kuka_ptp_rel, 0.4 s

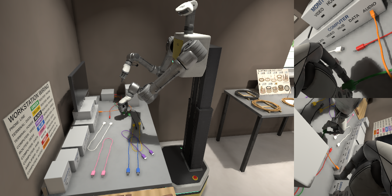R joints 3 34 8 126 62 -88 -69, 526 -366 257, 46 -13 -88, 14 99 -7, 14, tips 15 30 134, 16 72 135, 7 47 80, -11 43 71. L joints 47 4 -89 79 15 -96 113, 527 -78 61, -4 13 -99, -93 -37 -1, 4, tips 16 -35 134, 22 -64 136, 7 -48 68, -11 -46 60. Torso joints 878. Base. Camera 507 1182 776, -13 -90 -42, -99 14 1

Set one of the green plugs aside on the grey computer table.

R: PTP_REL {A1 -0.09, A2 0.05, A3 0.17, A4 -0.03, A5 0.17, A6 0.03, A7 -0.12}
R: GRIP(13.2)
L: PTP_REL {A1 -0.38, A2 10.91, A3 0.71, A4 9.15, A5 -1.07, A6 2.37, A7 -2.45}
L: GRIP(0.0)
L: SET_thumb({thumb_x 2.0, thumb_y -0.1, thumb_z 0.0})
L: SET_index({index_x 0.0, index_y 1.4, index_z -0.3})
L: SET_ring({ring_x 0.0, ring_y -1.3, ring_z -0.4})
